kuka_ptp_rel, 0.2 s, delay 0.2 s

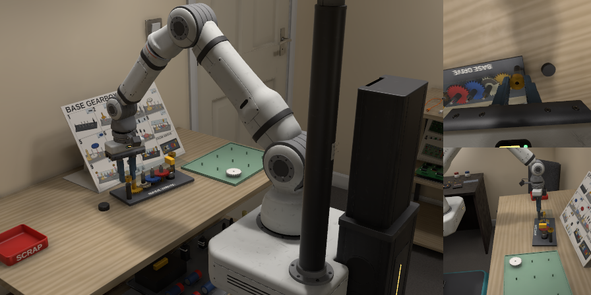R joints -1 41 97 0 41 -165, 626 9 849, 0 0 -100, 24 97 0, 25. Torso joints 480. Base. Camera -466 941 1511, 57 -73 -37, -79 -61 0

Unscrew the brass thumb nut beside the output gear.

PTP_REL {A1 0.06, A2 -0.03, A3 0.13, A4 -0.01, A5 -0.08, A6 4.91}
GRIP(40.1)
